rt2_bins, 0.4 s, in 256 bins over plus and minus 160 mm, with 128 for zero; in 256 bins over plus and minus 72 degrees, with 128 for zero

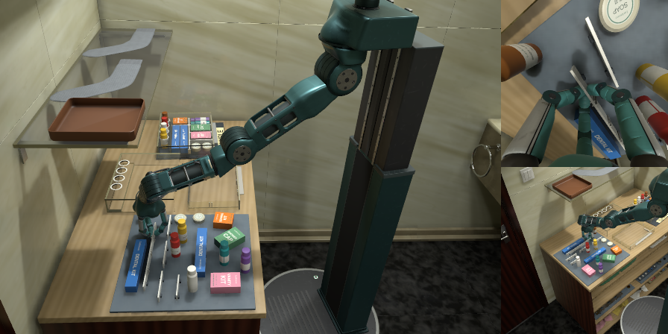R 626 -56 30, 0 0 -100, -31 95 0, 1, tips 0 -7 152, 11 6 152, -6 4 152. Base. Camera 626 1016 1014, -24 -79 -57, -96 26 4

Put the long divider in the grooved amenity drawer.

0 128 128 130 128 128 128 208 128 137 121 118 121 118 139 122 117 128 128 128
